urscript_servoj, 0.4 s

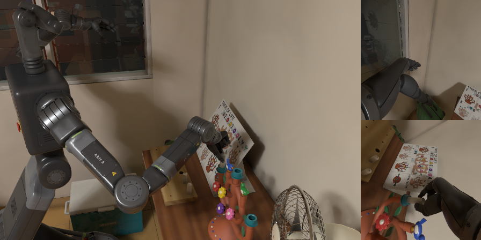R joints 30 56 -15 99 65 -66 -45, 528 -390 260, 38 -28 -88, 61 79 1, 8, tips 16 30 124, 15 61 126, 6 45 63, -10 43 56, -22 42 50. L joints 28 87 20 136 68 -79 95, 384 333 576, 65 -39 -66, -70 -64 -31, 96, tips 15 12 123, 21 -106 124, 4 -106 125, -13 -107 122, -28 -104 102. Torso joints 367. Base. Camera -118 -1155 971, 45 75 -49, 86 -51 1
servoj([0.5287, 0.9763, -0.2657, 1.7226, 1.1320, -1.1437, -0.7856]) # right
rq_move(234) # right
set_thumb([0.016, 0.030, 0.124]) # right
set_index([0.015, 0.061, 0.126]) # right
set_middle([0.006, 0.045, 0.063]) # right
set_ring([-0.010, 0.043, 0.056]) # right
set_little([-0.022, 0.042, 0.050]) # right
servoj([0.4878, 1.5116, 0.3428, 2.3746, 1.1911, -1.3834, 1.6655]) # left
rq_move(0) # left
set_thumb([0.015, 0.012, 0.123]) # left
set_index([0.021, -0.106, 0.124]) # left
set_middle([0.004, -0.106, 0.125]) # left
set_ring([-0.013, -0.107, 0.122]) # left
set_little([-0.028, -0.104, 0.102]) # left
set_torso([0.367])
set_base([0.000, 0.000, 0.0000])

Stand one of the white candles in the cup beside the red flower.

servoj([0.5303, 0.9769, -0.2656, 1.7220, 1.1332, -1.1450, -0.7856]) # right
rq_move(222) # right
set_thumb([0.015, 0.028, 0.124]) # right
set_index([0.015, 0.064, 0.126]) # right
set_ring([-0.010, 0.042, 0.056]) # right
set_base([0.000, 0.000, 0.0001])
